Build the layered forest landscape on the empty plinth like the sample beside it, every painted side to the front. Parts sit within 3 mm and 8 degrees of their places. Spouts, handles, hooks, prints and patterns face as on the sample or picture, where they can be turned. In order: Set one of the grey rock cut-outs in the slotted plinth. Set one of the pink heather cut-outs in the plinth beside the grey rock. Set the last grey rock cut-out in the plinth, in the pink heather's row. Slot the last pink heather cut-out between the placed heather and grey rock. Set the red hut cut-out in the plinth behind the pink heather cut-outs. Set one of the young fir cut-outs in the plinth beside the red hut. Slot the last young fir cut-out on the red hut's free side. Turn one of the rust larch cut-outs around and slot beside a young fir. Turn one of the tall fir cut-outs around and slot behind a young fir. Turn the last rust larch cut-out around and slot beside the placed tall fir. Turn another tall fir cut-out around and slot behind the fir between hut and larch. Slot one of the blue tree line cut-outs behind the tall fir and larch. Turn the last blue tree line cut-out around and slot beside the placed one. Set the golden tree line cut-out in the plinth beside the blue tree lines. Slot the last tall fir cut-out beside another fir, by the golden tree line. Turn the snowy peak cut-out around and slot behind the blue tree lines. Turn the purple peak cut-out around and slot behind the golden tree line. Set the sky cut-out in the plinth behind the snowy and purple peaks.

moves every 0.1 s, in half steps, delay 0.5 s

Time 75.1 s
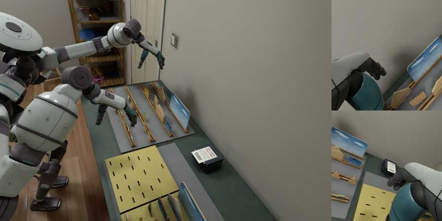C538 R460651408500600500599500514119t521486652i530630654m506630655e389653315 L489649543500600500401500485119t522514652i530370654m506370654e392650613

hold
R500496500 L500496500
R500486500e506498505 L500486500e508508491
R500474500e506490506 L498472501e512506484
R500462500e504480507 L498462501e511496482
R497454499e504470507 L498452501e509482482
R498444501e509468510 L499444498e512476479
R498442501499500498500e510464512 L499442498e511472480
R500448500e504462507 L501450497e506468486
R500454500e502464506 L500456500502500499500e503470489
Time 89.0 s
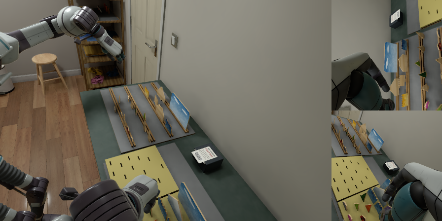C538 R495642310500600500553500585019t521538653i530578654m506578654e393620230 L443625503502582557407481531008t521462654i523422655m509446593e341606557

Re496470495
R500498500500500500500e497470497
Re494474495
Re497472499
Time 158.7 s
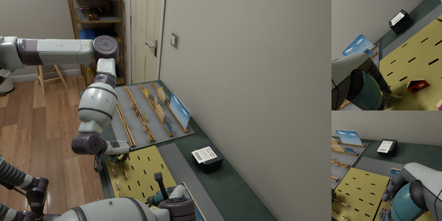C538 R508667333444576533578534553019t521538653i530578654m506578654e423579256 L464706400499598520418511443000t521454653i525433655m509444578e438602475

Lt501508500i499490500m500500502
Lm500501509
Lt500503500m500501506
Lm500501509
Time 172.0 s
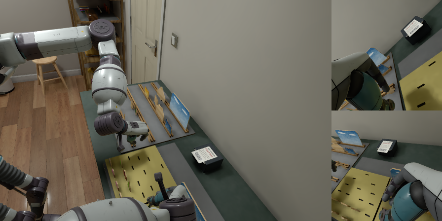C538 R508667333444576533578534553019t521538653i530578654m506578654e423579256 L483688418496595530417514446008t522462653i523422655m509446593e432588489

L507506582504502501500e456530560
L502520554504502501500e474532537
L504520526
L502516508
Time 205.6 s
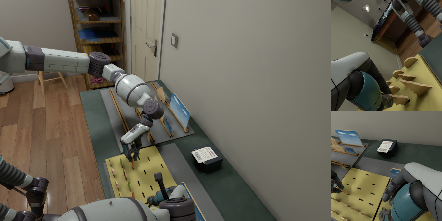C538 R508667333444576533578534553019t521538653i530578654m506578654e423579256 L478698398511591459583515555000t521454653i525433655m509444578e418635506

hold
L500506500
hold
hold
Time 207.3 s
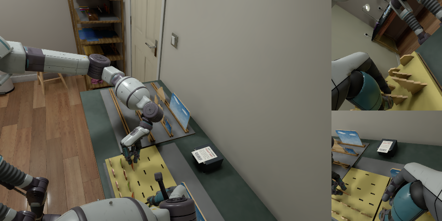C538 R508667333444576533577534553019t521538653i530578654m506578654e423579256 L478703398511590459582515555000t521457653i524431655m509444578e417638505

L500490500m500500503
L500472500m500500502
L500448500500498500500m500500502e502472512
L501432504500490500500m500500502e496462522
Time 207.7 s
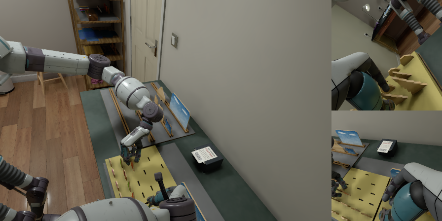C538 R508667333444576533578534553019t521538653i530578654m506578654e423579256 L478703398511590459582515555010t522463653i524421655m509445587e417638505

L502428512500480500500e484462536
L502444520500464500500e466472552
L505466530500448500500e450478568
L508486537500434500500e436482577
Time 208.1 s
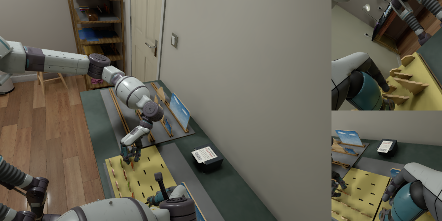C538 R508667333444576533577534553019t521538653i530578654m506578654e423579256 L478700398511590459582515555009t522462653i524421655m509445591e417637506

L509496541498424501500e430478578
L510498539497424499500e434470571
L509502535499428498500e446462557
L510500531499434498500e461456542
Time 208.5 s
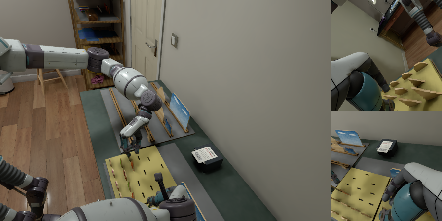C538 R508667333444576533577534553019t521538653i530578654m506578654e423579256 L479687400516591461574515566009t522462653i524421655m509445593e414630513

L509500529499440498500
L508502527498446501500e472486524
L508500525498448501500e470528518
L508502527500446500500e468558512
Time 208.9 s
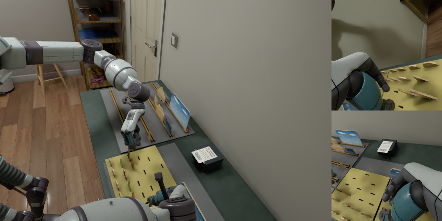C538 R508667333444576533577534553019t521538653i530578654m506578654e423579256 L481685408532591474534514593009t522462653i524421655m509445593e402625527

L509502529501442497500e473562506
L513498529501438497500
L515500533501430497500
L518500536501424497500
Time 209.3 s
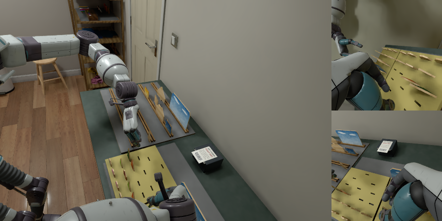C538 R508667333444576533578534553019t521538653i530578654m506578654e423579256 L484685415540591490492514599009t522462653i524421655m509445593e395618534

L520502538501420497500
L521500540501418497500e533544458
L521502540502418499500e545538448
L521500540502418499500e551534442
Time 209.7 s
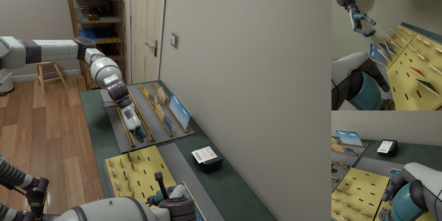C538 R508667333444576533578534553019t521538653i530578654m506578654e423579256 L485685421540591506455514588009t522462653i524421655m509445593e390628536

L519502540503418501500e556532437
L519502540504418501500e561516435
L519500542504418501500e561510433
L519500542504422501500e557512434
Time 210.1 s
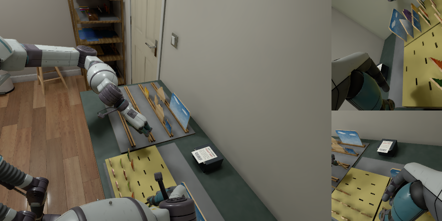C538 R508667333444576533578534553019t521538653i530578654m506578654e423579256 L489685429532592525416515552009t522462653i524421655m509445593e392639530

L518504536504430501500e545518438
L514508531504442501500e536514447
L510514520503460501500e527500464
L504522513503476501500e519494481
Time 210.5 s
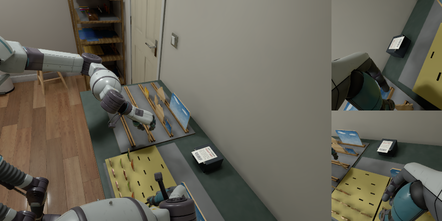C538 R508667333444576533577535553019t521538653i530578654m506578654e423579256 L492685438513592537401514499009t522462653i524421655m509445593e402644519

L502520506e510494493
L501512502
hold
hold
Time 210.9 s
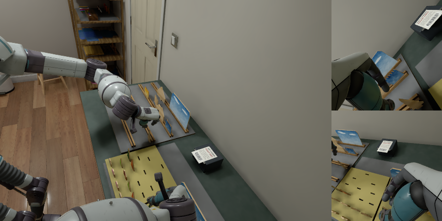C538 R508667333444576533578534553019t521538653i530578654m506578654e423578256 L495685446494592539413515453009t522462653i524421655m509445593e411647508

hold
L500500500500502500500
L500504500500506500500
L503518501500510500500
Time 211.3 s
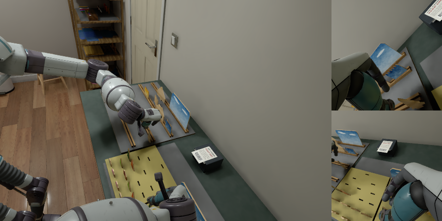C538 R508667333444576533578534553019t521538653i530578654m506578654e423579256 L496689448490591539418515444009t522462653i524421655m509445593e413646506

L503536501500510500500
L501550502
L500554500
L500544500
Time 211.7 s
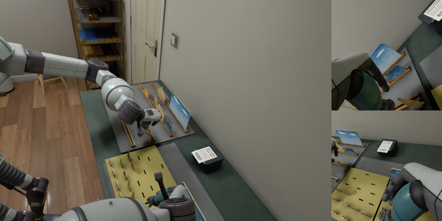C538 R508667333444576533578534553019t521538653i530578654m506578654e423579256 L496689448490591540418515445009t522462653i524421655m509445593e413646506

L500530500e497508499
L500514500
hold
hold
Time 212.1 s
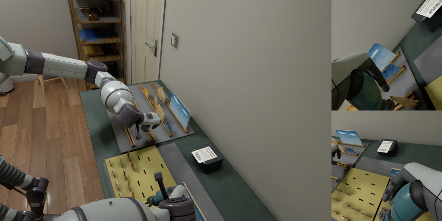C538 R508667333444576533578534553019t521538653i530578654m506578654e423579256 L496697448492591540415515449009t522462653i524421655m509445593e411648507

hold
Lt500497500i500502500
Lt500496500i500504500
Lt500496500
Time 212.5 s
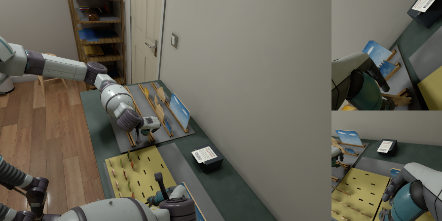C538 R508667333444576533578534553019t521538653i530578654m506578654e423579256 L496702448492591540415515449009t522462653i524421655m509445593e410651506

Lt500496500i501504500
Lt500496500i501504500
Li500504500
Lt499496500i500504500
Lt499496500i500504500
Lt500496500i501504500
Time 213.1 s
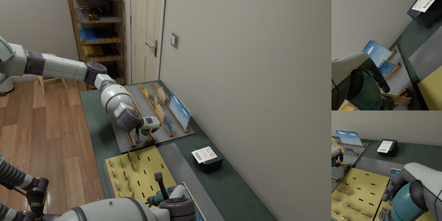C538 R508667333444576533578534553019t521538653i530578654m506578654e423579256 L496702448492591540415515449004t522459653i524424655m509445593e410651506

Lt501500500i500501500
Lt501497499i501504499m500501499
Lt501493497i501507497m500501496
Lt500491497i501508497
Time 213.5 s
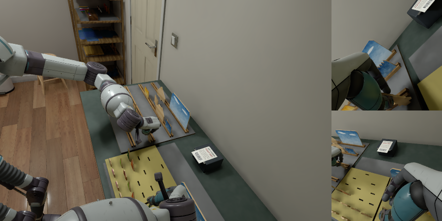C538 R508667333444576533578534553019t521538653i530578654m506578654e423579256 L496702448492591540415515449000t522455653i524429655m509445593e410651506

Lm500500496
L500496500i501508498m500500496
L500490500t501492498m500500496
L500472500500502500500m500500496
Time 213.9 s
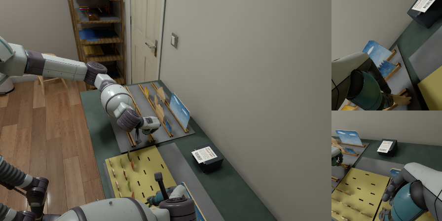C538 R508667333444576533578534553019t521538653i530578654m506578654e423579256 L496702448492591540415515449000t522454653i525431655m509445593e410651506

L499448498500504500500
L499432490500512500500m500500496e506466513
L497432476500528500500e502460520
L492448463500546500500m500500497e492464530
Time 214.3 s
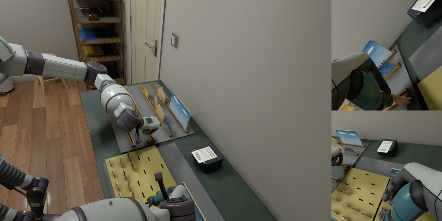C538 R508667333444576533577534553019t521538653i530578654m506578654e423579256 L496702448492591540415515449000t521452653i525432655m509446587e410651506

L489470451501562502500m500499498e481472539
L487490443501572502500e471478547
L487498439498580501500e463478549
L487502437498582501500e460478552
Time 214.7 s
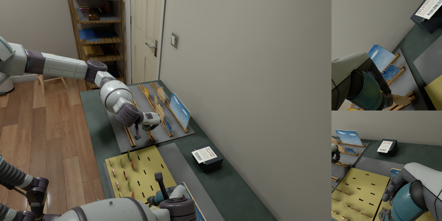C538 R508667333444576533577534553019t521538653i530578654m506578654e423579256 L496693447494591540413515453000t521452653i525432655m509446583e411647508

L487500439496582501500e461476550
L489502438496582501500e464474545
L490500440496584501500e468470539
L490500440496584501500e479464532
